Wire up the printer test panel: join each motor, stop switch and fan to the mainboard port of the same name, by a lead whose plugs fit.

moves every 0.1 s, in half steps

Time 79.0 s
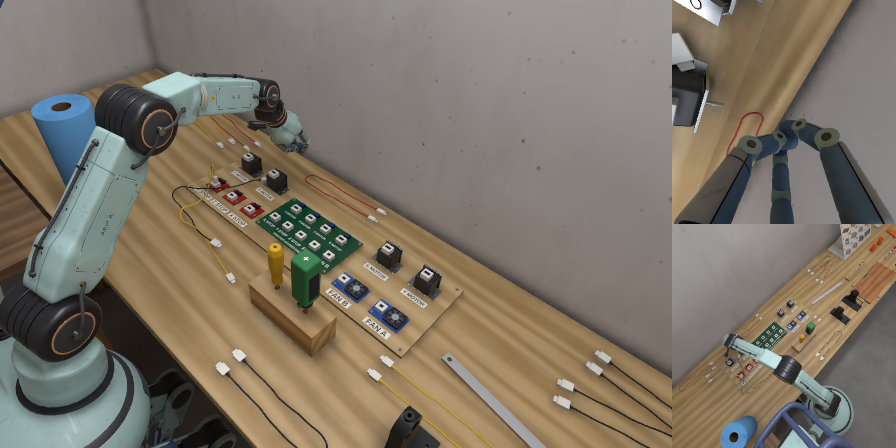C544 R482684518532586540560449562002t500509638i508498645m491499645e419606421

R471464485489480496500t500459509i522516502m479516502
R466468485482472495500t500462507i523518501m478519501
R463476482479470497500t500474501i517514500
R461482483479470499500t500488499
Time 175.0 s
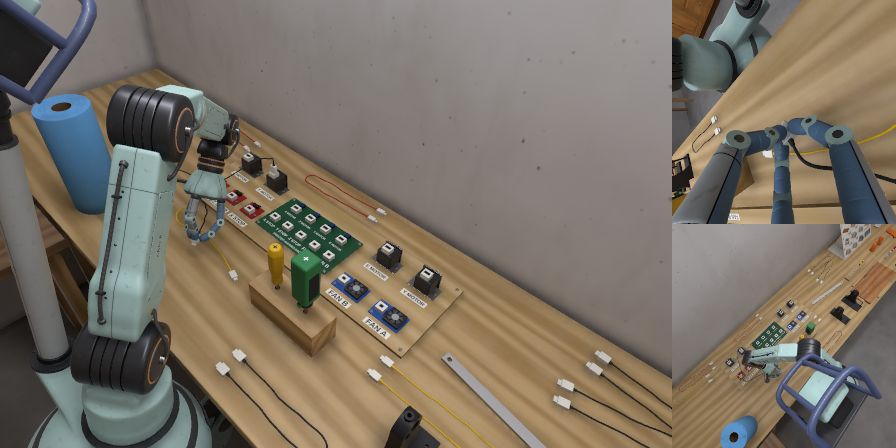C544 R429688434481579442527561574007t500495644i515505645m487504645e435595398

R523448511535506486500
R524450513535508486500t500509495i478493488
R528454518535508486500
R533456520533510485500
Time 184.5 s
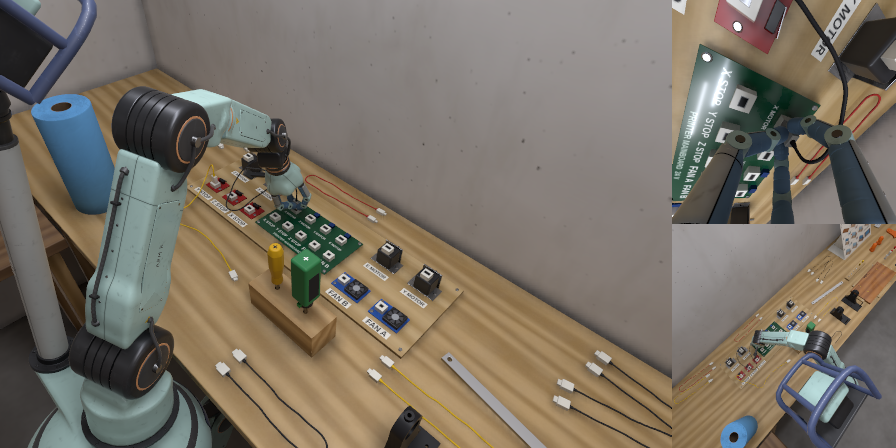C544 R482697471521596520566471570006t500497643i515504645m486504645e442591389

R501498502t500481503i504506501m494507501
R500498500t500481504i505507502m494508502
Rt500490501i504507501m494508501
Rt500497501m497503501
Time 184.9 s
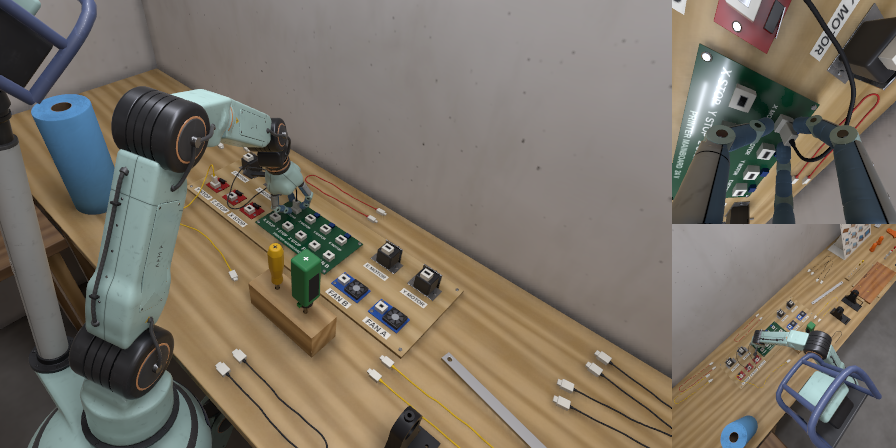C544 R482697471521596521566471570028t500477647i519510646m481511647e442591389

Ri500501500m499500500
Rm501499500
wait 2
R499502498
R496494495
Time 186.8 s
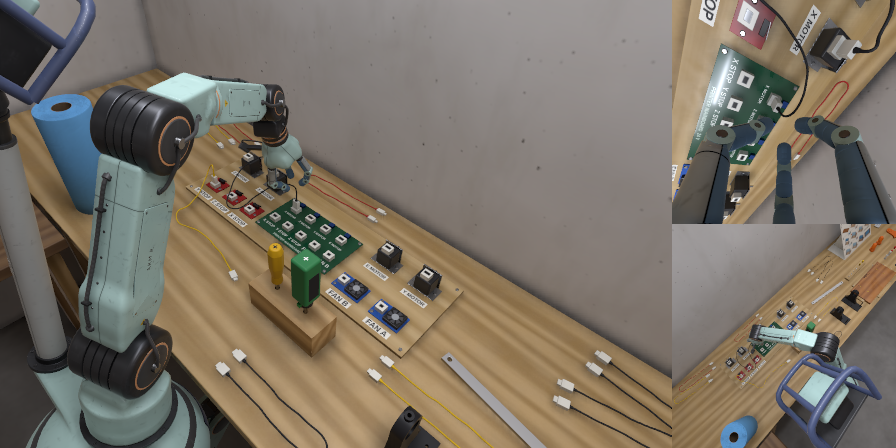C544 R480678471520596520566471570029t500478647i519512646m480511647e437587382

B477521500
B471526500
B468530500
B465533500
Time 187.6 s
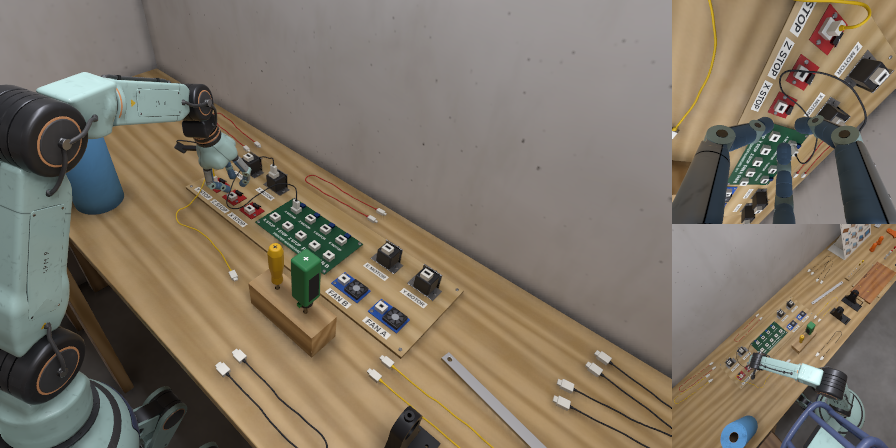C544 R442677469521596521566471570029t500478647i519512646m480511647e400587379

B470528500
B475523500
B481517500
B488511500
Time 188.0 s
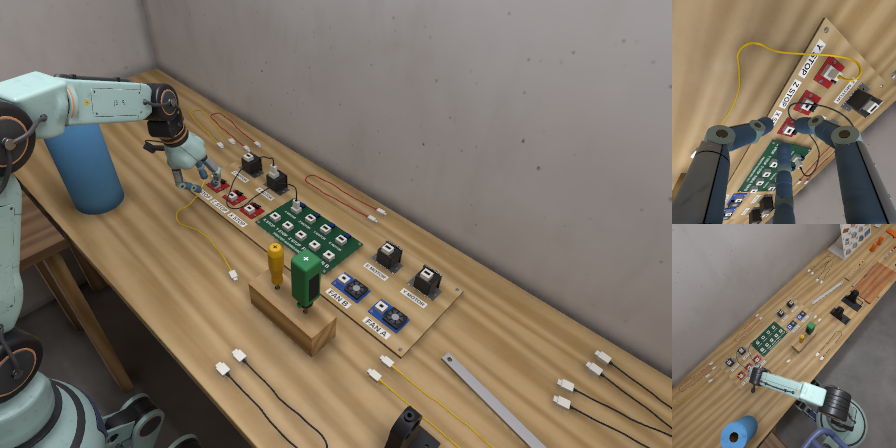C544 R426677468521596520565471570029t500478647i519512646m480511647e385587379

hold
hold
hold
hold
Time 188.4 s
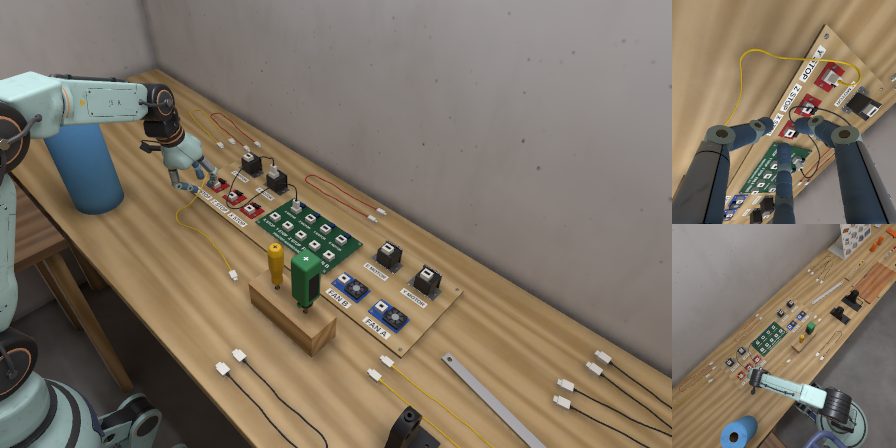C544 R426678468521596520566471570029t500478647i519512646m480511647e383587378

hold
hold
hold
R507504486497496499500t500501500i499499500m501499500
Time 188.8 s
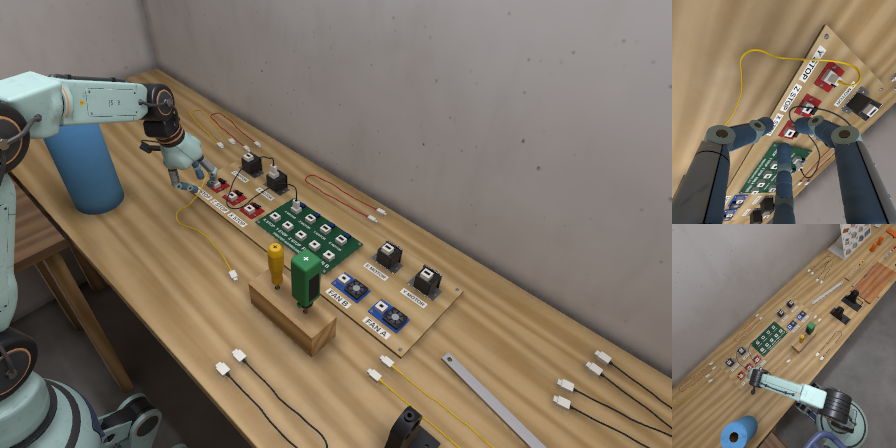C544 R425678468521596520566471570029t500478647i519512646m480511647e383587378

R513508472492492497500
R518510467485486496500
R516510468477480493500
R516510468474476492500
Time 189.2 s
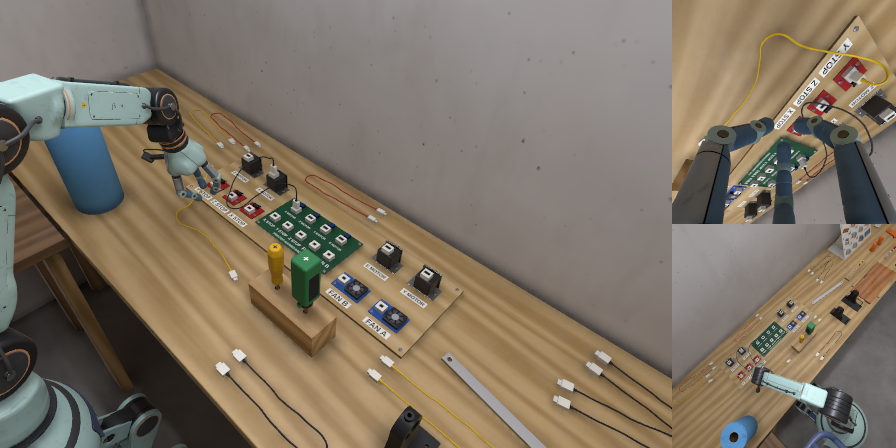C544 R429680461522597512557477579027t500478647i518511646m481511647e384587378

R515510471473476495500
R517510470473476495500
R517510470471476496500
R514510469471478496500
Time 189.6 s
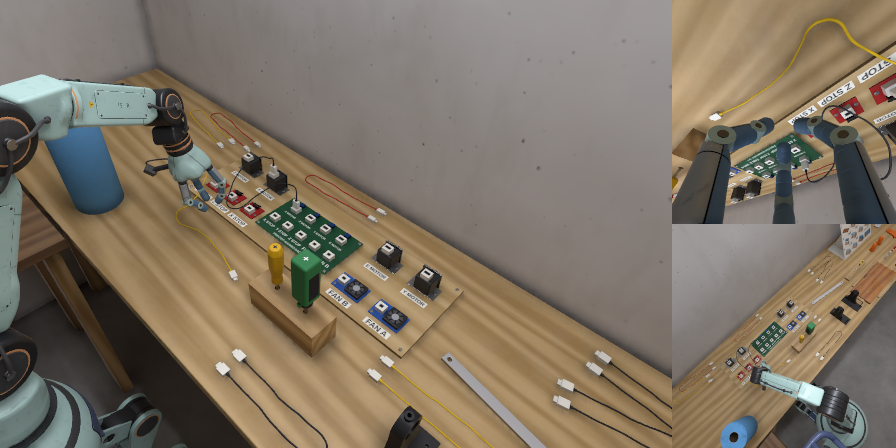C544 R432682454525597498541492591027t500479647i518511646m481511647e385589381

R514510469472478497500
R515510471471478498500
R515510471470478501500
R515512471470478501500
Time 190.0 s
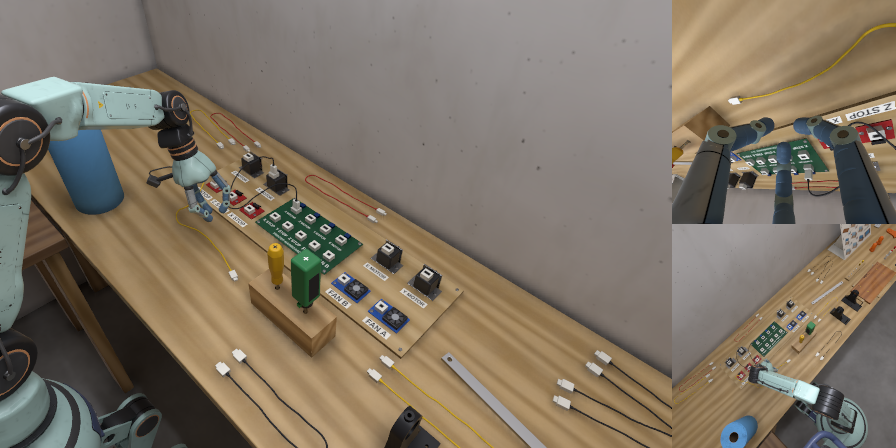C544 R436684447528594481525512596027t500479647i518511646m481511647e387591385

R517512470470478501500
R515510471470480501500
R515510471470482503500
R515510471469482505500
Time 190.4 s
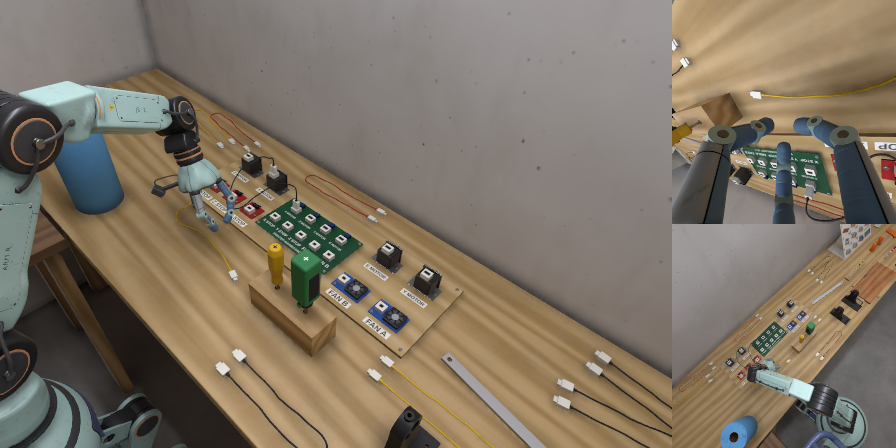C544 R439686440531589466510533594027t500479647i518511646m481511647e389594389

R515512471468482506500
R513514472468482506500
R514514474469484505500
R512518474468484508500
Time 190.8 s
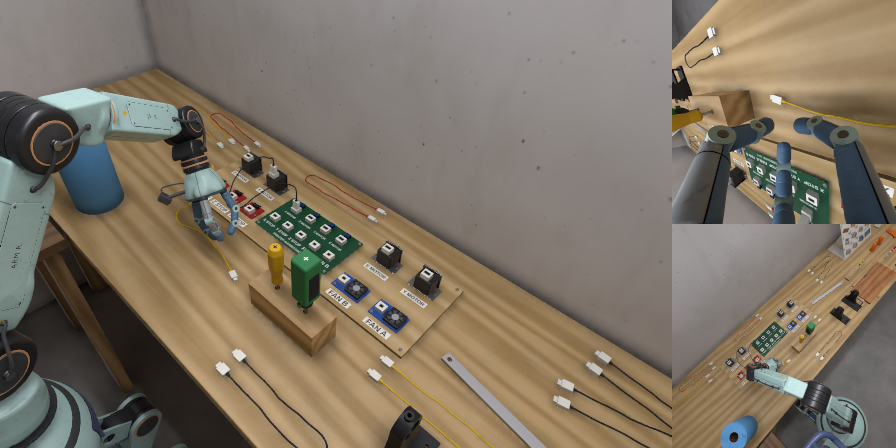C544 R442688434532580450495554584027t500479647i518511646m481511647e391598394

R511520477467486511500
R512522479467486511500
R511524482467486511500
R508526485469486510500
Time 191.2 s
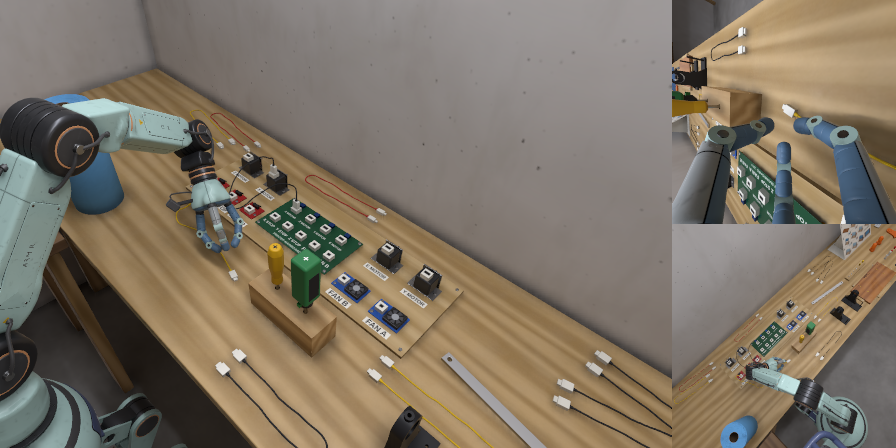C544 R445693428533569435482572567027t500479647i518511646m481511647e394604401

R507528486471488509500
R505534487481492507500
R504536489
R504524494498500501500
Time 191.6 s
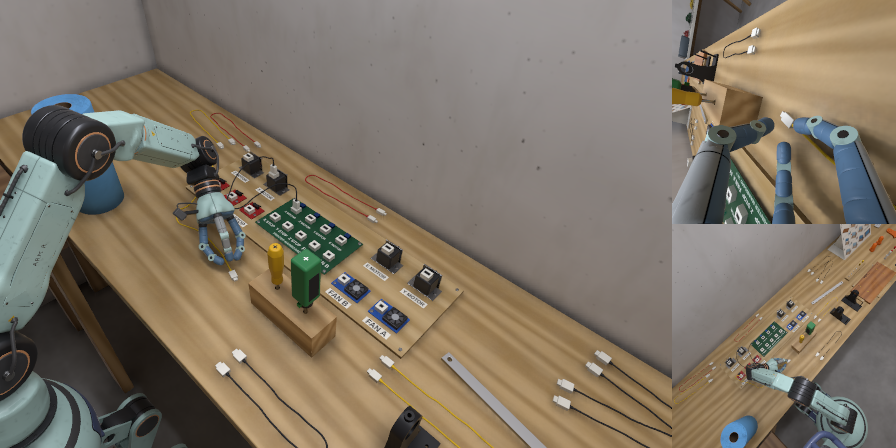C544 R446699426533561428475580555027t500479647i518511646m481511647e397610406

R501512497
R500504500
hold
hold
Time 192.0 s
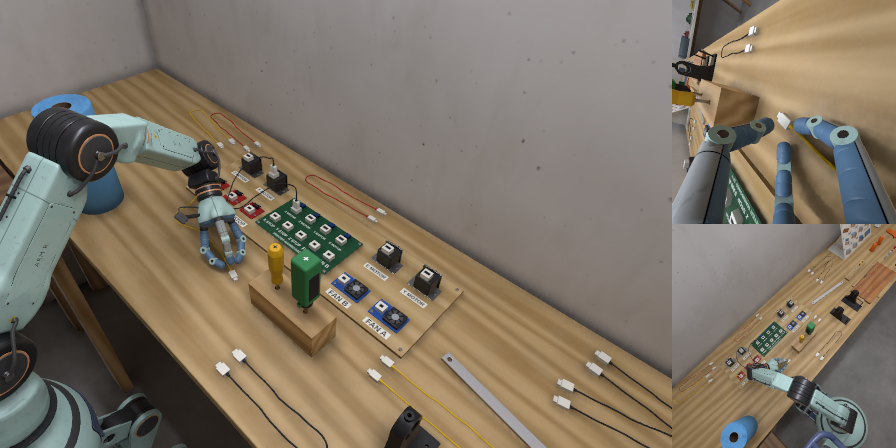C544 R446701425533560427474580555027t500479647i518511646m481511647e397611407

R501502497500498500500
R502504495500496500500
R503504492500496500500
R504504489500496500500
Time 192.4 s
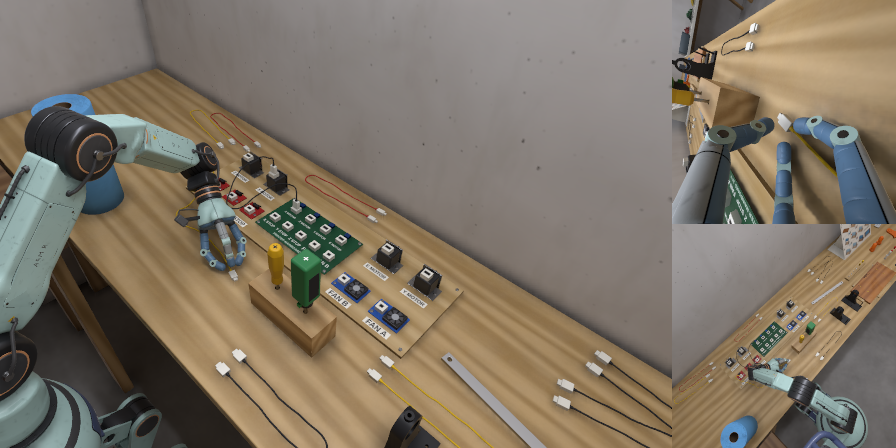C544 R447701424535560428473580554027t500479647i518511646m481511647e397610406

R504504489500496500500
R504504489500496500500
R504504489500496500500
R504504489500496500500
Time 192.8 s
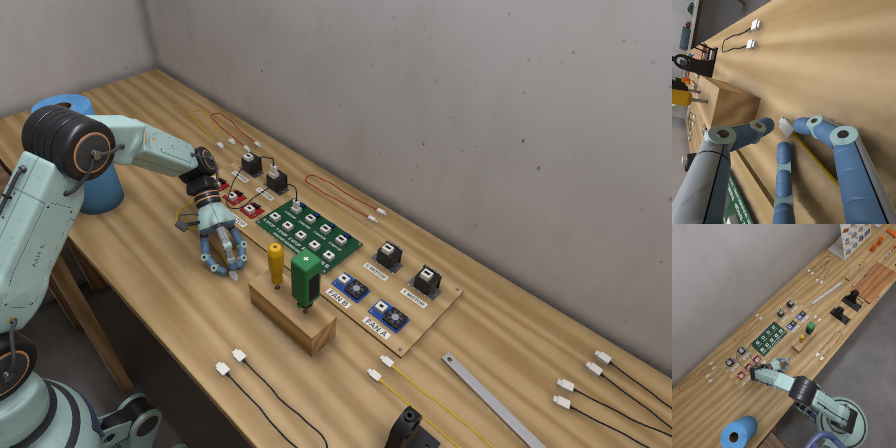C544 R448702422537560429471580553027t500479647i518511646m481511647e397609405

R505504491500496500500
R505504491500494500500
R504504489
R501504493502498499500
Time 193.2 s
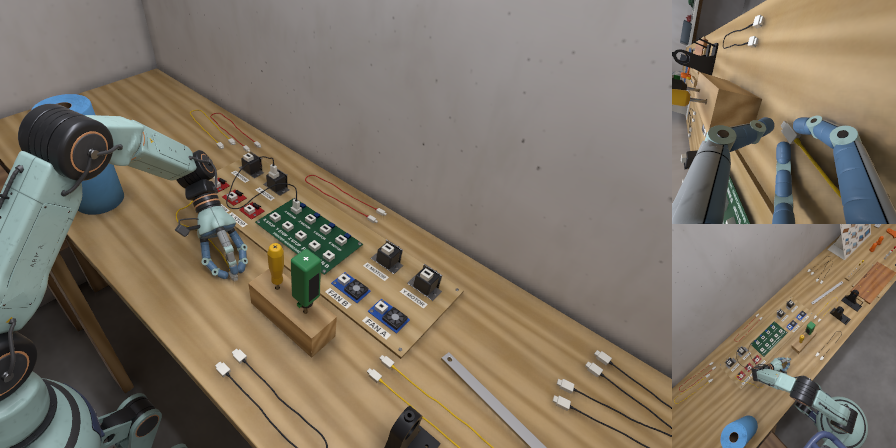C544 R449703420539560431470580552026t500479647i518510646m481510647e397608404

R501508497
R500500500
R502498499498500501500i501503501m500503500
hold
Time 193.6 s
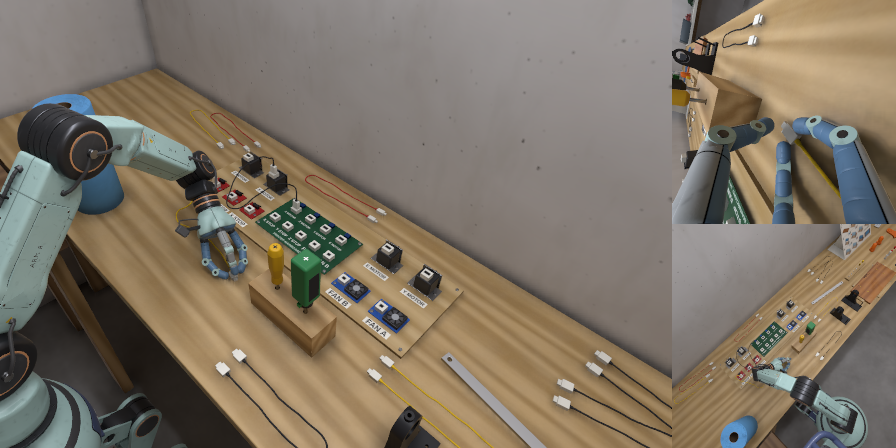C544 R449703420540560431470580552026t500479647i518510646m482510646e397608404

R500500500
hold
Rm499501501
Rt500506500i496498501m503499501
R500502500m503498501
R499504498t500506500i496498500m504498500
R499506498t500506500i494497500m505497500
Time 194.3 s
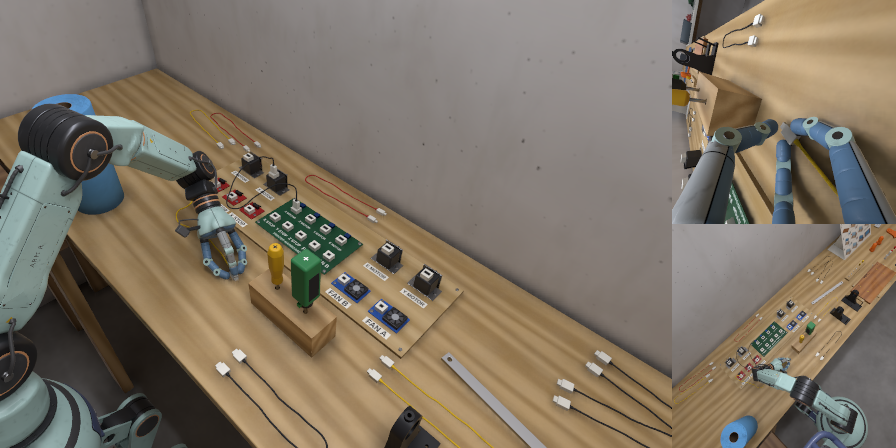C544 R449703420540560431470580552018t500484647i515508647m484508647e397608404

R500506500t500506500i494497500m505498500
Rt500506500i499501500m501501500
R502506499t500506499
Rt500506500
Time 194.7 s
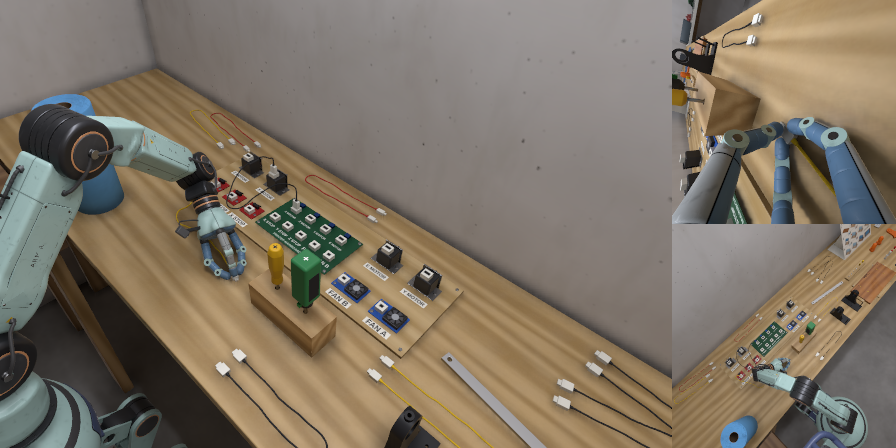C544 R449704420540560431470580552010t500491647i514505647m486505647e397608404

R502508499t500502498i494499498m505500498
Rt500506496i487496494m512496495
R501510497t500511492i479492489m519493490
Rt500515491i476491486m523492487
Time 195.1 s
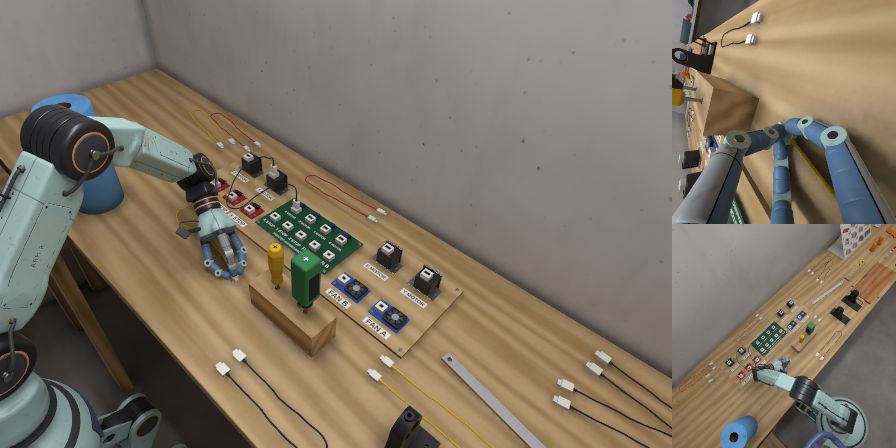C544 R449705420540560431470580552005t500494645i513502646m487503645e397608404

R502508499
Rt500513492i477493487
hold
Rm522494488
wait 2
R501502497
R501496497
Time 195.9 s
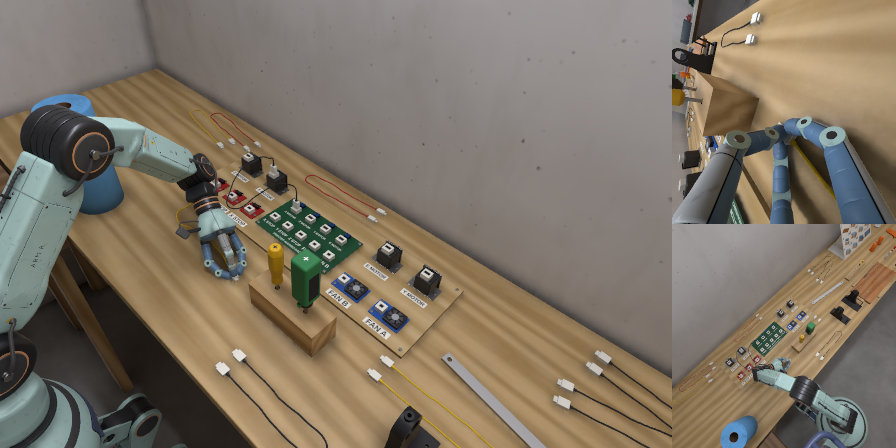C544 R449705420540560431470580552004t500496644i512502646m487503645e397608404

R500488500
R500482500t500510494i476492486m523493487
R500486500
hold
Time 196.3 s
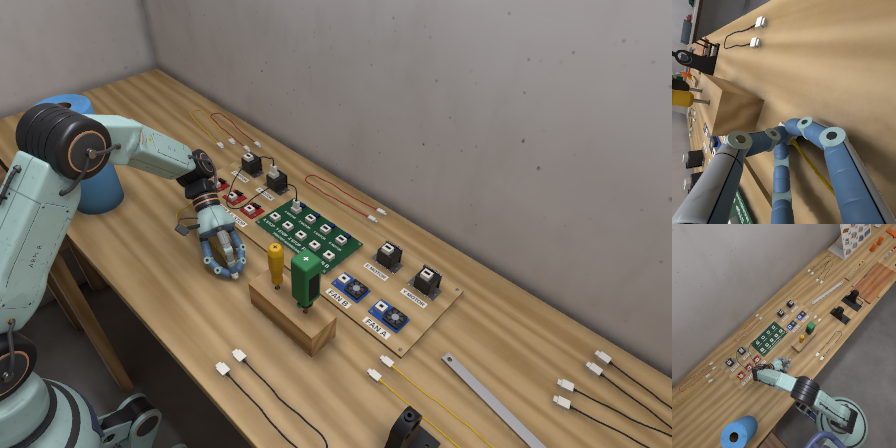C544 R449702419540560431470580552003t500497644i512503646m487503646e397607403

hold
Rt500508495i475492484m524492485
R500496500502500499500
R500482500504502500500
R500468500511504499500
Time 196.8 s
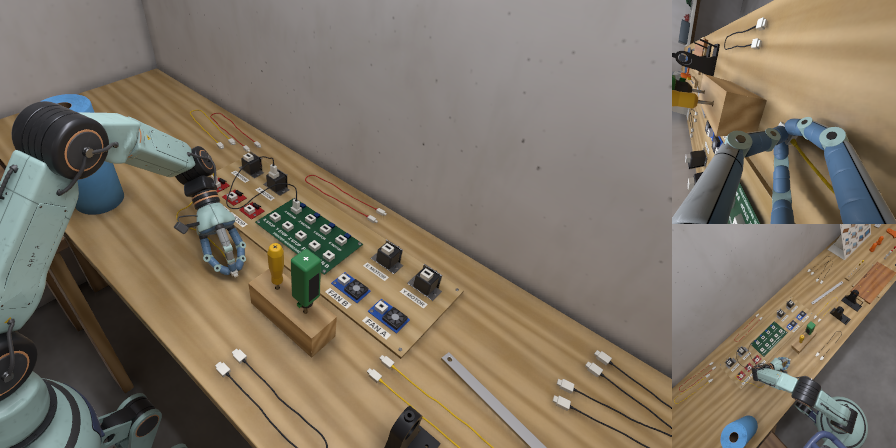C544 R449699420539562432470579554003t500497644i512503646m487503646e396606402

R503462501521508497500
R505460502530514497500
R507460506534516497500
R507462506535516495500t500507496i474492484m525493485
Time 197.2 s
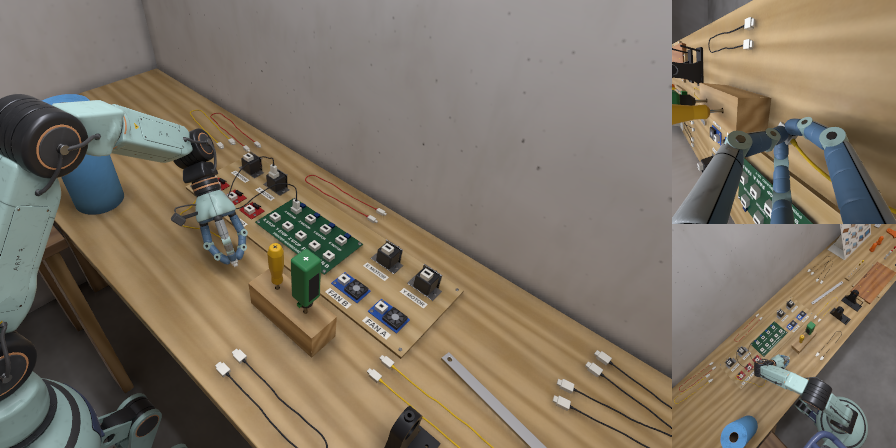C544 R450691421535575443478565573003t500497644i512503646m487503646e394598393

R508462507535516495500
R508462507534516497500
R510462508534516497500
R510464508535516495500
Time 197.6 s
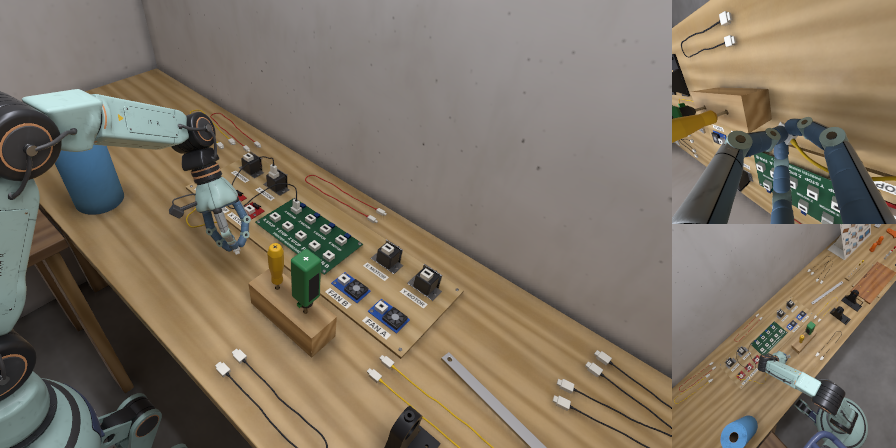C544 R452684423531587461490544589003t500497644i512503646m487503646e391592383

R511464510535516495500t500507497
R512464512533516496500
R517466517533518496500
R519470522533518496500
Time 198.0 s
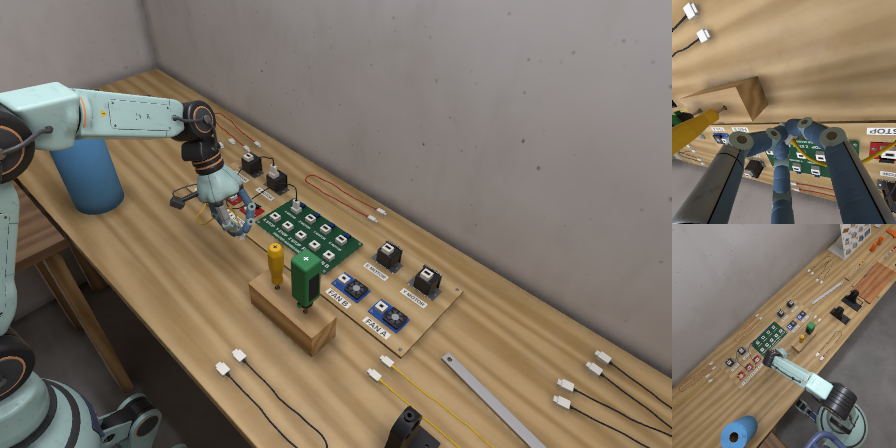C544 R455676427530593480503520598003t500497644i512503646m487504646e387587375

R523474525533518496500t500506496i473493483m525493484
R526480528533518496500
R528484531534520497500
R529490535534520497500
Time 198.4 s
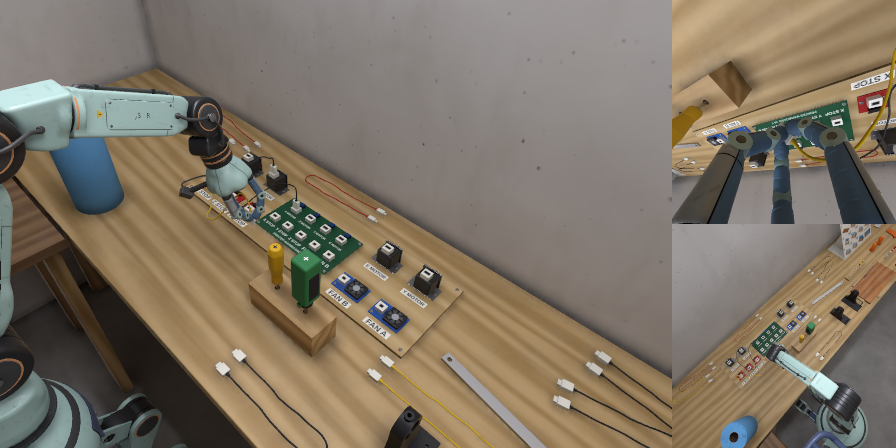C544 R460672434531595499518495598003t500497644i512503646m487504646e387586372

R532496536532520498500
R535500537533520500500
R534502539533520500500t500505497m526493484
R534506539531522501500
